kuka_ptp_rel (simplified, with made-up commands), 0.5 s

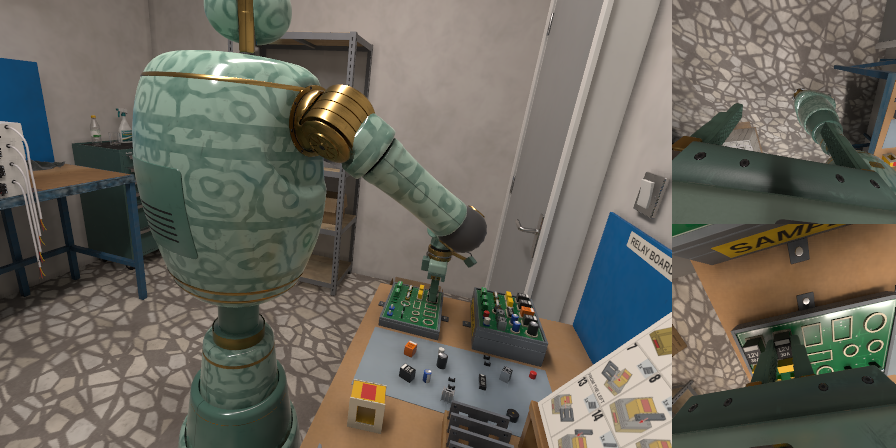R joints 45 39 -64 75 83 -89 128, 469 -296 45, 1 0 -100, -94 -35 -1, 20. L joints 106 80 -82 107 155 -141 84, 365 436 439, 0 -1 -100, 0 -100 1, 110. Torso joints 464. Base. Camera -448 -634 554, 74 59 -32, 64 -77 7

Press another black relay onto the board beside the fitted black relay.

R: PTP_REL {A1 -0.27, A2 -0.41, A3 -0.03, A4 -0.80, A5 -0.65, A6 0.71, A7 -0.57}
R: GRIP(34.8)
L: PTP_REL {A1 -0.02, A2 -0.06, A3 0.00, A4 -0.04, A5 -0.02, A6 0.01, A7 0.01}
